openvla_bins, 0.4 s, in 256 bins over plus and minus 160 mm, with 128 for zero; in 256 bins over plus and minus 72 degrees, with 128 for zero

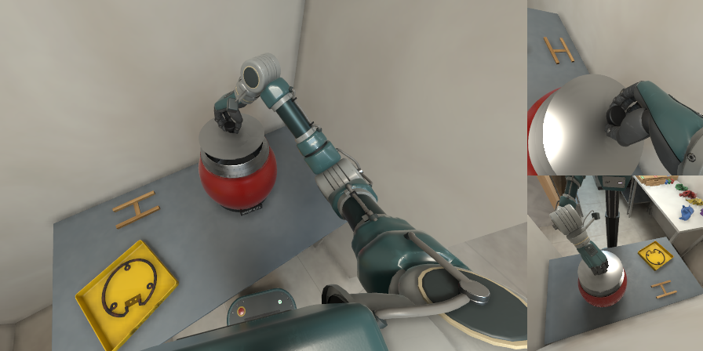R -104 -152 626, 1 56 83, -90 -36 26, 24, tips 15 29 123, 22 69 125, 4 67 125, -13 63 122, -27 66 109. Base. Head -12 56. Camera 817, 0 -56 -83

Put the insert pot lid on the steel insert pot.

128 129 128 128 128 128 24 128 128 128 128 128 128 128 128 128 128 128 128 128 128 128 128 128 128 128 128
